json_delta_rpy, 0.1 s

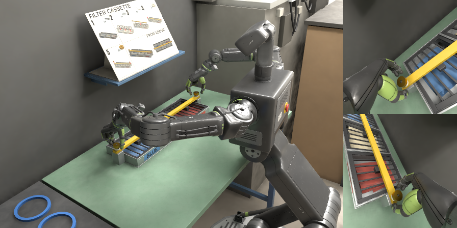R 477 -318 98, 0 1 -100, 83 56 1, 46, tips 15 17 124, 24 77 126, 6 78 125, -10 40 66, -22 39 60. L 547 301 99, -1 1 -100, -98 18 1, 46, tips 15 -16 124, 24 -77 125, 6 -77 125, -10 -40 66, -21 -40 59. Base. Camera -328 1231 915, 47 -74 -48, -86 -51 -5

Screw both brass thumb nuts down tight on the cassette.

{"right": {"position": {"x": -0.4, "y": 0.2, "z": 0.0}, "rotation": {"roll": 0.0, "pitch": 0.0, "yaw": 3.6}}, "left": {"position": {"x": 0.4, "y": -0.1, "z": 0.5}, "rotation": {"roll": 0.0, "pitch": 0.0, "yaw": 3.7}}}
